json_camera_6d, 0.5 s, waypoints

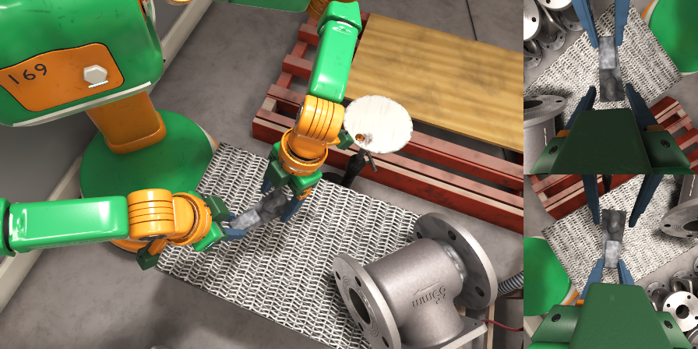R -49 90 625, 35 18 92, 53 77 -36, 27. L 26 49 649, -21 53 82, -54 -77 36, 56. Camera 1036, 0 -43 -90
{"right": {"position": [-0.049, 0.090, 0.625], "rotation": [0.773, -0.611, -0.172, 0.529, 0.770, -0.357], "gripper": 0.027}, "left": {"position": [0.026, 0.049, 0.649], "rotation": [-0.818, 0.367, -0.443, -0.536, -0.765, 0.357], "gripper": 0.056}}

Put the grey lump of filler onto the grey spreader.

{"right": {"position": [-0.050, 0.089, 0.625], "rotation": [0.775, -0.607, -0.176, 0.521, 0.771, -0.366], "gripper": 0.000}, "left": {"position": [-0.008, 0.068, 0.638], "rotation": [-0.777, 0.303, -0.552, -0.546, -0.761, 0.351], "gripper": 0.056}}
